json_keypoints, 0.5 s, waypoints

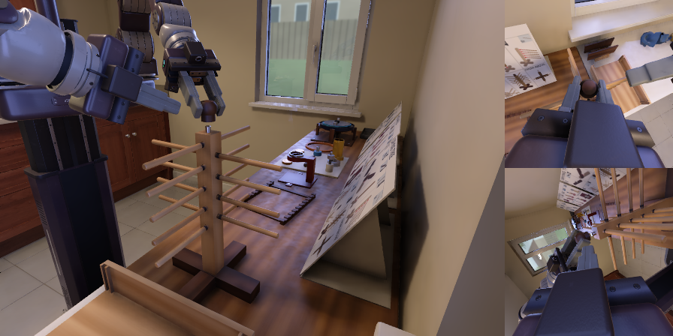R 584 -155 401, 8 91 -42, -9 -41 -91, 0. L 592 -72 388, 67 -32 -67, -44 -90 -1, 32. Base. Camera 921 -453 469, -49 79 -37, 85 53 2
{"right": {"points": [574.0, -263.3, 451.0, 584.7, -150.6, 410.0, 583.0, -158.8, 391.9]}, "left": {"points": [511.6, -33.4, 468.2, 580.7, -95.4, 387.9, 603.7, -48.3, 388.3]}, "base": [0.0, 0.0, 0.000]}

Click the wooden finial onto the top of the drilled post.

{"right": {"points": [574.1, -263.7, 450.9, 584.7, -150.9, 410.1, 583.0, -159.2, 391.7]}, "left": {"points": [512.4, -36.8, 456.5, 583.6, -94.4, 376.2, 602.3, -56.1, 376.5]}, "base": [0.0, -0.1, 0.000]}
